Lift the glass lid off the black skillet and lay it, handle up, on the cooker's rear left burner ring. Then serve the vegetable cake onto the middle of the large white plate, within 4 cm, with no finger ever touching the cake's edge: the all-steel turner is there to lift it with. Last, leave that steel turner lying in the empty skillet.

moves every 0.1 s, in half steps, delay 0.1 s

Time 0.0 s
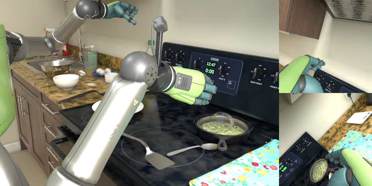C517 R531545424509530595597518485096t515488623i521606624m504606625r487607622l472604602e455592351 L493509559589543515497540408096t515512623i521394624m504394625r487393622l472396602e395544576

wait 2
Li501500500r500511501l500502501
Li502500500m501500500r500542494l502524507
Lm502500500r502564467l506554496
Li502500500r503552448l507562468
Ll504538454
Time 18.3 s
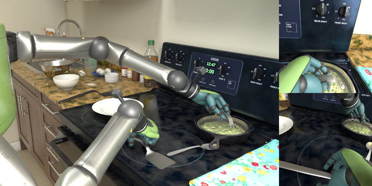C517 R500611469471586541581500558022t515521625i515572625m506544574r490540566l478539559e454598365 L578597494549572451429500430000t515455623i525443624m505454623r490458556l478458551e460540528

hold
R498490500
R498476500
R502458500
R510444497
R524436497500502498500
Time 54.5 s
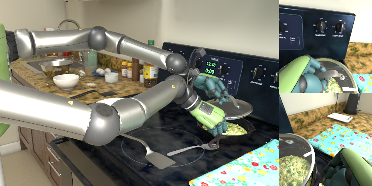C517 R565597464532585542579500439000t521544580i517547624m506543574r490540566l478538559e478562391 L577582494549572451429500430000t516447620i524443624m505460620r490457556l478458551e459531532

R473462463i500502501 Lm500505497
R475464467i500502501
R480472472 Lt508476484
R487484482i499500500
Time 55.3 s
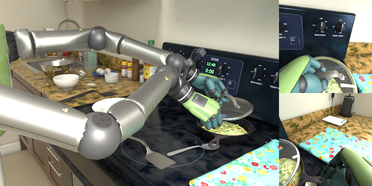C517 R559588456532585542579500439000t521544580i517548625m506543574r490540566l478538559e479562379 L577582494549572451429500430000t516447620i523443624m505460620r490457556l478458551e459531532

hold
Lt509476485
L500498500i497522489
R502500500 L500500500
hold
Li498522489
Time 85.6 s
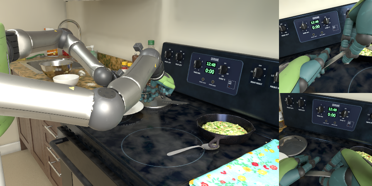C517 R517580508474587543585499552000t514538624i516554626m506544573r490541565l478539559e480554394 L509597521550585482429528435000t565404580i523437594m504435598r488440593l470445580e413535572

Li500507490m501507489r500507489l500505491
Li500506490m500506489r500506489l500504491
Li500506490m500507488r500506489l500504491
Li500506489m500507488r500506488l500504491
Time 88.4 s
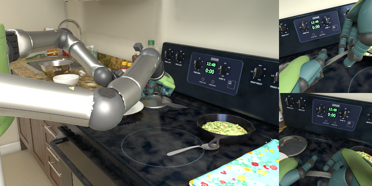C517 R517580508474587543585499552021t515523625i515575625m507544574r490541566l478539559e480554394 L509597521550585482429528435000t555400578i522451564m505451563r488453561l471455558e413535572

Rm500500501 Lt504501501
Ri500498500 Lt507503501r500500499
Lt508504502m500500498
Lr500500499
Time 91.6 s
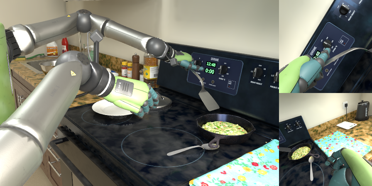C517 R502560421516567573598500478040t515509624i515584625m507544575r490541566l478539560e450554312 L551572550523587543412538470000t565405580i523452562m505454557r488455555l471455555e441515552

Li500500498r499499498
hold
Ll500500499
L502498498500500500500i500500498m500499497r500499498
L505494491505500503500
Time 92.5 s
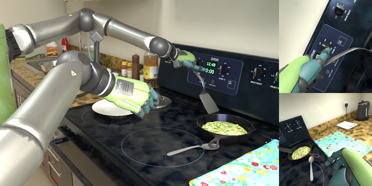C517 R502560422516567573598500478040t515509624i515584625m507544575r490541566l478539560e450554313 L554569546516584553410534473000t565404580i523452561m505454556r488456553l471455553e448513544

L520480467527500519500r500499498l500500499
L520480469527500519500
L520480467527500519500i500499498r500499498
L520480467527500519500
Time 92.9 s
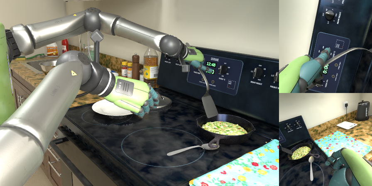C517 R502560421516567573598500478040t515509624i515584625m507544575r490541566l478539560e450554313 L557564540505573568405525480000t565404580i523452561m505454556r488457552l471455552e456513531

L522480467527500519500r500499498
L522478467527500519500
L518482469524500517500r500499498e527524444
L511496478520500513500e519528461
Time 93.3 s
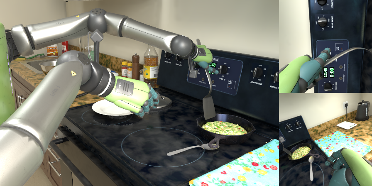C517 R502560421516567573598500478040t515509624i515584625m507544575r490541566l478539560e450554313 L562559533495557582402515484000t565404580i523452561m505454556r488457551l471455552e463516518

L507510491513500508500r500499498e513526478
L502518498506500503500e505524495
L498526502
L498530502r500499498
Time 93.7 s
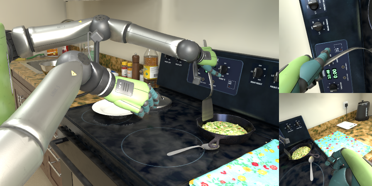C517 R502560421516567573598500478040t515509624i515584625m507544575r490541566l478539560e450554312 L563561531492550586402511485000t565404579i523452561m505454556r488457550l471455552e465521515

L500526500
L500520500
L498516502500500500500
L497512506496500499500
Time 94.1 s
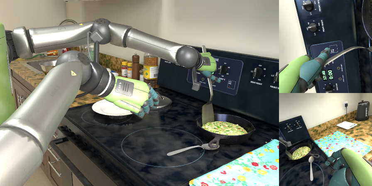C517 R502560421516567573598500478040t515509624i515584625m507544575r490541566l478539560e450554313 L562566531493551586402511485000t564404579i523452561m505454556r488457549l471455552e465523516

L492516513491500495500i500500498
L487522522485500490500r500499498
L483528526480500485500m500499497
L482534529476498483500
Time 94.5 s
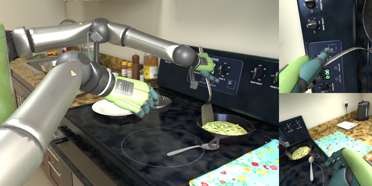C517 R501560421516567573598500478040t515509624i515584625m507544575r490541566l478539560e450554312 L560568535496560580403516483000t564404580i522453561m505454556r488458549l471455552e461522525

L479540527474500483500r500499498
L481544523474500483500i501499497
L483546521473500481500e471512550
L488550516473500481500r500499498
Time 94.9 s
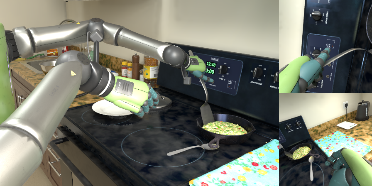C517 R501560422516567573598500478040t515509624i515584625m507544575r490541566l478539560e450554312 L556575541505575566406525478000t564404580i523453560m505455555r488458548l471455552e454524538

L490552514472500484500
L490552514474500483500
L491554511473500481500
R500500500 L495556505473500481500
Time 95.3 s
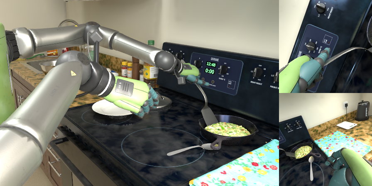C517 R501560422516567573598500478040t515509624i515584625m507544575r490541566l478539560e450554312 L554587544518587547410534471000t564404579i523453560m505455555r488458548l471455552e448530547

L496560503474500483500e481532521
L500560498474502483500e484532516
L501562494474500483500e487540512
L505564491474500483500e491544507
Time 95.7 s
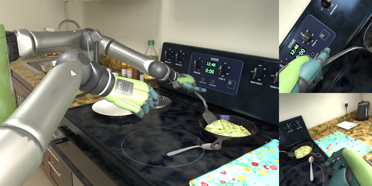C517 R501560421516567573598500478040t515509624i515584625m507544575r490541566l478539560e450554312 L555598543529591530415539465000t564404579i523453560m505455555r488458548l471455552e444537552

L508564487474500483500e494548501
L515564476474500483500e501552490
L523560461476500483500e511552478
L531548449482500486500e523546465
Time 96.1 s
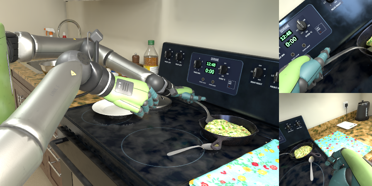C517 R501560422516567573598500478040t515509624i515584625m507544575r490541566l478539560e450554313 L558611539541590511420542456000t564404579i523453560m505455555r488458548l471455552e444548550

L533534447489500491500e529536460
L528522454493500495500e525524462
L520512467
L512504482
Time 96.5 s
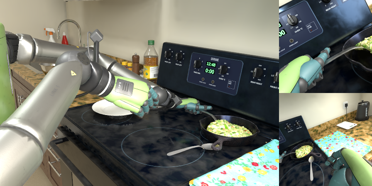C517 R501560422516567573598500478040t515509624i515584625m507544575r490541566l478539560e450554313 L564617529548588502424542452000t564404579i523453560m505455555r488458548l471455552e448554543

hold
hold
hold
L500494498498500498500
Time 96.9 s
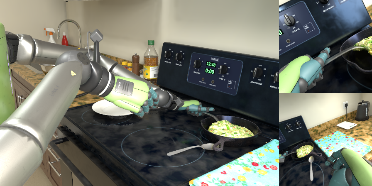C517 R501560421516567573598500478040t515509624i515584625m507544575r490541566l478539560e450554312 L565617528548588502424543452000t564404579i523453560m505455555r488458548l471455552e449554543

L500488498493500495500
L502482498485500490500
L504478497478502485500r500499498
L501474496471500482500
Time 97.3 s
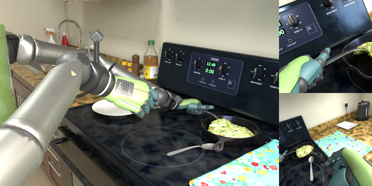C517 R502560421516567573598500478040t515509624i515584625m507544575r490541566l478539560e450554312 L565615527554584493426543448000t565404580i523453560m505455555r488458548l471455552e446556545

L501468496469500480500
L502454498469500482500
L500442500471500482500e479496523
L498448502478500485500
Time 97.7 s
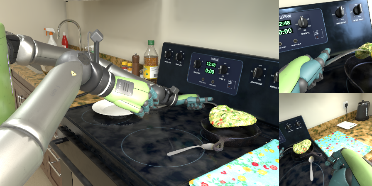C517 R502560421516567573598500478040t515509624i515584625m507544575r490541566l478539560e450554312 L566605526564574478432541439000t565404580i523453560m505455555r488458547l471455552e442557550

L500462500485500490500
L500480500
R500500500
L500498500496500499500
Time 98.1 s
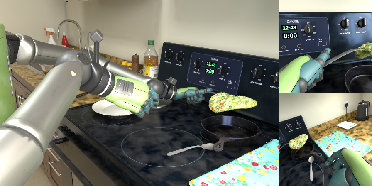C517 R501560421516567573598500478040t515509624i515584625m507544575r490541566l478539560e450554312 L566600526567570474433540437000t565404580i523453560m505455555r488458547l471455552e440556551

hold
L500498500495500497500
hold
L498498500
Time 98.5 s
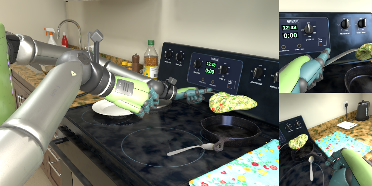C517 R502560422516567573598500478040t515509624i515584625m507544575r490541566l478539560e450554313 L566600526567569473434540437000t565404580i523453560m505455555r488458547l471455552e440557551

hold
hold
L500498500496500499500
hold
hold
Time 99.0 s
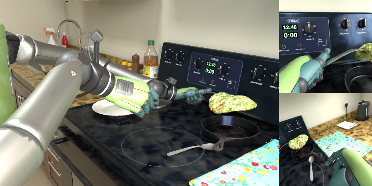C517 R502560422516567573598500478040t515509624i515584625m507544575r490541566l478539560e450554313 L566600526567569473434539436000t565404580i523453560m505455555r488458547l471455552e440557551

L489494506
L474490514
L455482526
L440478534
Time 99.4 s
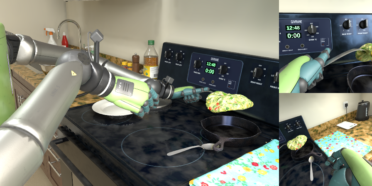C517 R502560422516567573598500478040t515509624i515584625m507544575r490541566l478539560e450554313 L561599529567569473434539436000t565404580i523453560m505455555r488458547l471455552e435556556

L423472543498498500500e433472556
L412468550e421464559
L410468551
L410470551496500499500
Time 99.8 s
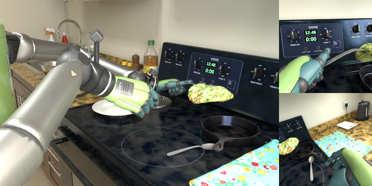C517 R502560422516567573598500478040t515509624i515584625m507544575r490541566l478539560e450554312 L540592541567569474434540436000t565404580i523453560m505455555r488458547l471455552e419550568

L410468551
L408468551496498501500
L408470553
L410470553
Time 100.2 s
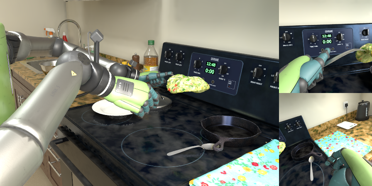C517 R502560422516567573598500478040t515509624i515584625m507544575r490541566l478539560e450554312 L521585552567570475435539435000t565404580i523453560m505455555r488458547l471455552e398543576

L408478553498498500500
L406486551
L406494551500498500500
L404500551500498500500
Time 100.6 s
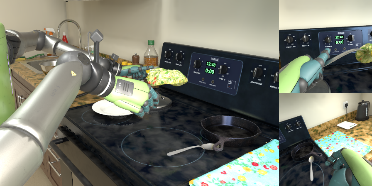C517 R501560422516567573598500478040t515509624i515584625m507544575r490541566l478539560e450554312 L500583563567571478436540435000t565404580i523453560m505455555r488458547l471455552e376536578

L406504549500498502500
L404508549500496502500e411470482
L406508549500496502500e412478478
L406508551e413482471
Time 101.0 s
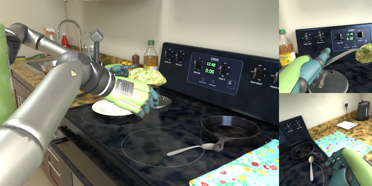C517 R502560422516567573598500478040t515509624i515584625m507544575r490541566l478539560e450554312 L479585575566573482437541434000t565404580i523453560m505455555r488458547l471455552e357529574

L404508551500498502500e415488467
L410508549501496504500e419498465
L421512541505496505500
L434520535509498507500
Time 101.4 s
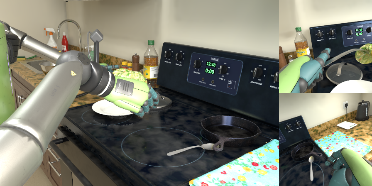C517 R501560422516567573598500478040t515509624i515584625m507544575r490541566l478539560e450554312 L462588584564576486437541434000t565404580i523453560m505455555r488458547l471455552e340527567

L455526526514500512500
L472530520518500516500
L484534512521500519500
L491530509523500521500
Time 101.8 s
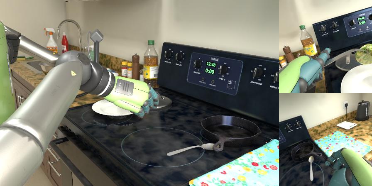C517 R501560422516567573598500478040t515509624i515584625m507544575r490541566l478539560e450554313 L454596589552585500431542441000t565404580i523453560m505455555r488458547l471455552e339523567

L495522505525500521500
L495512505525498521500
L493500507523498521500
L491492509523500519500
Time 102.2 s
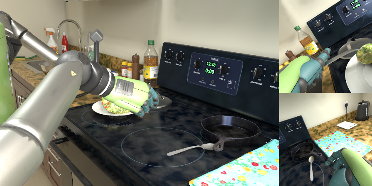C517 R501560422516567573598500478040t515509624i515584625m507544575r490541566l478539560e450554313 L452598591539591516425541449000t565404580i523453560m505455555r488458547l471455552e347515569

L486490516521500517500
L481490523516500514500
L477492527512500511500
L474492530509500509500
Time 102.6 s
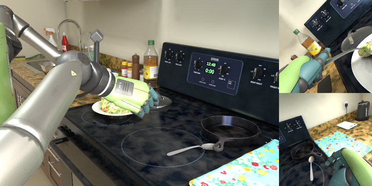C517 R501560422516567573598500478040t515509624i515584625m507544575r490541566l478539560e450554313 L447596597527591530420539455000t565404579i523453560m505455555r488458547l471455552e348510568

L474490532509500507500
L472488534507500505500
L470488534507500505500
L470484534507500505500
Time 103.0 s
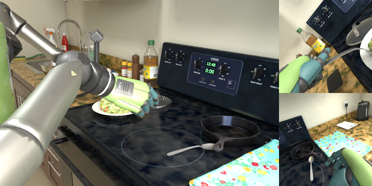C517 R501560422516567573598500478040t515509624i515584625m507544575r490541566l478539560e450554313 L442594604524591535418538457000t565404579i523453560m505455555r488458547l471455552e346506566

L472478534507500505500
L474474532507500505500
L477472527505500505500
L481474523505500505500
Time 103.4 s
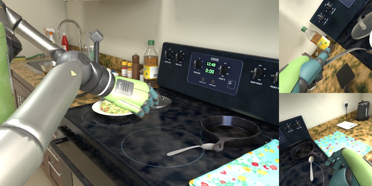C517 R501560422516567573598500478040t515509624i515584625m507544575r490541566l478539560e450554313 L436588612520590540416537459000t565404579i523453560m505455555r488458547l471455552e343502563

L486480516505500503500
L491486509502500502500
L497492505
hold
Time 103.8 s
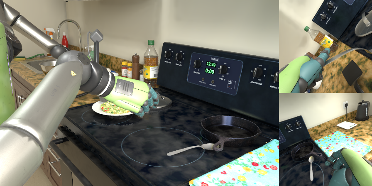C517 R501560421516567573598500478040t515509624i515584625m507544575r490541566l478539560e450554313 L434585613519589541416536460000t565404579i523453560m505455555r488458547l471455552e343499561

L500500500
hold
L500498500
L500488500498500498500
L502478500493500495500
L509470495488500489500
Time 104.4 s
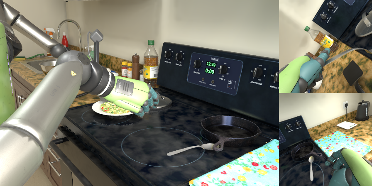C517 R501560422516567573598500478040t515509624i515584625m507544575r490541566l478539560e450554313 L434584613519589540416537459000t565404579i523453560m505455555r488458547l471455552e342498560

L520468487484500488500
L539476475482500486500
L556490464482502486500
L572504454482502486500e532514524
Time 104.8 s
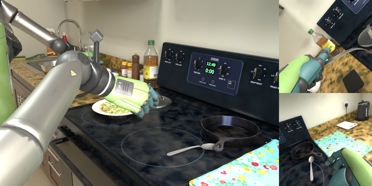C517 R501560421516567573598500478040t515509624i515584625m507544575r490541566l478539560e450554313 L443578608529591528420539455000t565404579i523453560m505455555r488458547l471455552e343498560

L580516449484502486500e543524533
L585524444484502488500e546536538
L585526444484502488500e548546538
L587526442484504488500
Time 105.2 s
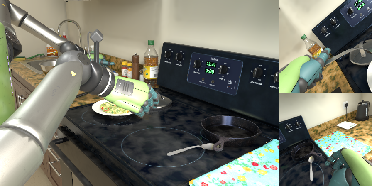C517 R501560422516567573598500478040t515509624i515584625m507544575r490541566l478539560e450554313 L461583595538591516423541451000t565404579i523453560m505455555r488458547l471455552e353504568

L587524444486504488500
L585524444486502488500
L585522444486502488500
L587522444484502488500
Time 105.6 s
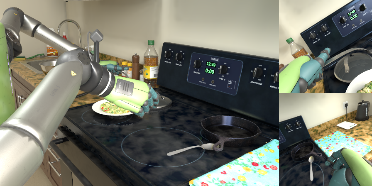C517 R501560422516567573598500478040t515509624i515584625m507544575r490541566l478539560e450554313 L478588584545589507425542448000t565404579i523453560m505455555r488458547l471455552e364519575

L585524444484502488500
L585522444486502488500
L587520442488502489500
L589514442493502493500
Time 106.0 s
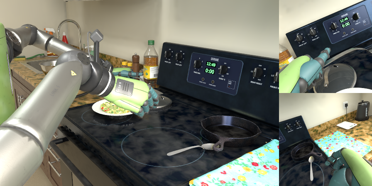C517 R501560422516567573598500478040t515509624i515584625m507544575r490541566l478539560e450554313 L497593571552585496428542445000t565404579i523453560m505455555r488458547l471455552e377539578

L589508443497502496500
L591504441502502500500
L591498439506502503500
L592494437509502505500
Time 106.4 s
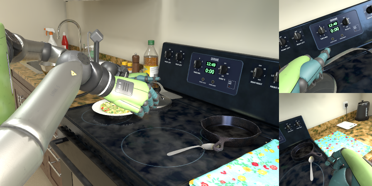C517 R501560422516567573598500478040t515509624i515584625m507544575r490541566l478539560e450554313 L517595558553585495427542446000t565404579i523453560m505455555r488458547l471455552e396557574

L591494439509502505500
L593496439509502505500e603534454
L591496441509500505500e600522450
L591494441508500503500
